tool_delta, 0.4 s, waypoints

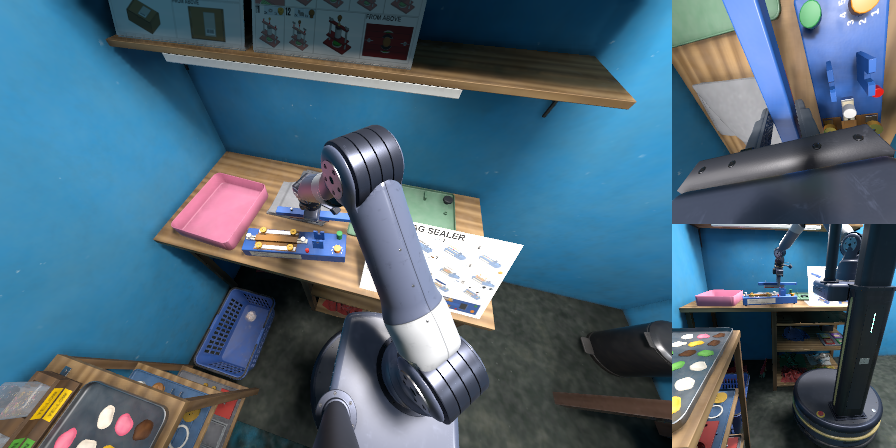R -72 685 505, 3 95 30, -12 30 -95, 34. Base. Head 14 56. Camera 1605, 0 83 56, 100 0 0

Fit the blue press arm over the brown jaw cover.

R398567462500498496466
